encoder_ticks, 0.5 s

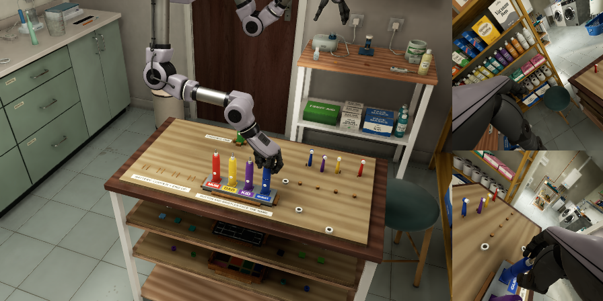R joints -5 16 91 12 -49 6, 450 -380 148, 0 -1 -100, 100 -8 0, 33, tips 15 23 124, 23 71 125, 5 71 125, -11 40 66, -27 37 60. L joints 24 2 120 2 -107 1, 520 279 461, 0 0 -100, -100 0 0, 96, tips 15 12 123, 26 -105 124, 5 -106 125, -16 -106 122, -40 -102 103. Torso joints 781. Base. Camera 679 -1402 953, -28 77 -58, 94 35 0
1987,2228,3085,2180,1490,2121,33,15,23,124,23,71,125,5,71,125,-11,40,66,-27,37,60,2325,2072,3411,2073,829,2061,96,15,12,123,26,-105,124,5,-106,125,-16,-106,122,-40,-102,103,781,0,0,2048

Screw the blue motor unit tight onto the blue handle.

2142,2358,2923,2749,1225,1235,32,15,24,124,23,71,125,5,70,125,-11,40,66,-27,37,59,2325,2072,3411,2072,829,2061,96,15,12,123,26,-105,124,5,-106,125,-16,-106,122,-40,-102,103,781,0,0,2048
